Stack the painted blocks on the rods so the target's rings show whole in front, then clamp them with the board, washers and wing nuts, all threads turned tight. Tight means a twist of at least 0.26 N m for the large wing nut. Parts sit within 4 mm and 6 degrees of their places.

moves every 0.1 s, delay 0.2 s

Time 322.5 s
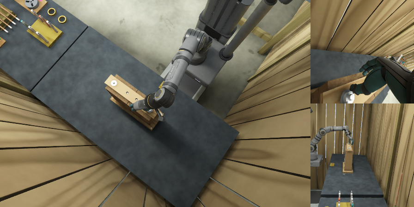C578 R481740296500600500400500501040t517514605i518567606m503566606e540707368

Rt494503500
Rt493503500
hold
Rt493502499
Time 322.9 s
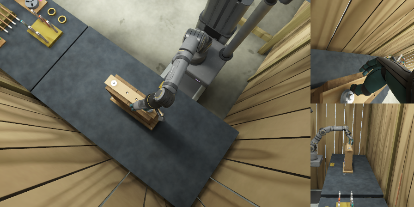C578 R480740296500600500400500501041t516513605i518567606m503566606e540707368

Rt493502499
Rt492502499
Rt492502499
hold
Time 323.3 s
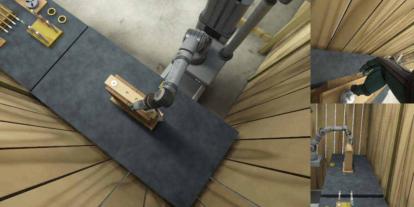C578 R480740296500600500400500501041t514513604i518567606m503566606e540707368

R498499503t493501499
hold
Rt493500500
R499499505t494499500
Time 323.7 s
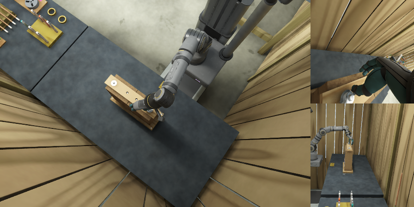C578 R480740296500600500400500501040t513514604i518567606m503566606e540707368

R500499508
R500499509
R500499508t494499500
Rt494498500
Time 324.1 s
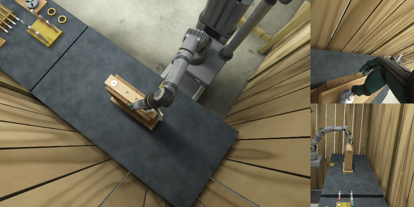C578 R480740297500600500400500501040t513514604i518567606m503566606e541707369

hold
Rt493497499
hold
Rt493497499
